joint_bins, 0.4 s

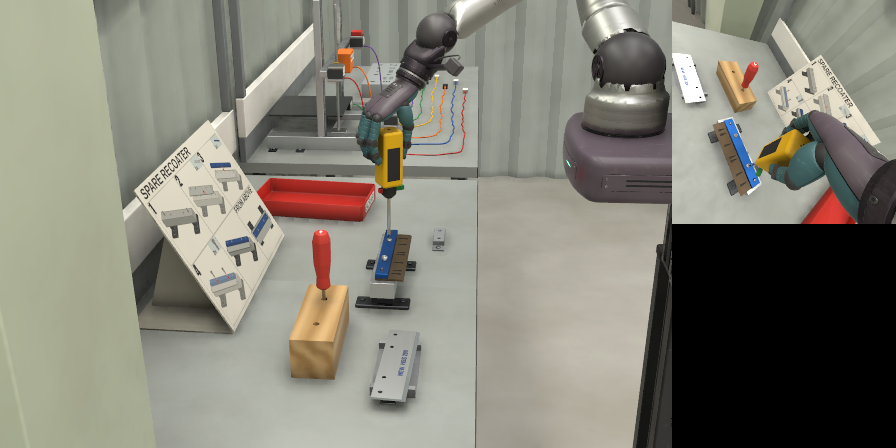R joints 75 61 81 122 106 -32 -171, 472 -14 251, -1 0 -100, 83 56 -1, 36, tips 17 21 124, 21 72 126, 5 72 126, -13 67 122, -28 67 109. Torso joints 864. Base. Camera 330 1484 752, 15 -91 -39, -99 -15 -3

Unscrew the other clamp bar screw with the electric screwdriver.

125 130 120 128 120 133 132 56 128 128 128 128 128 128 128 128 128 128 128 128 128 128 128 128 128 128 128
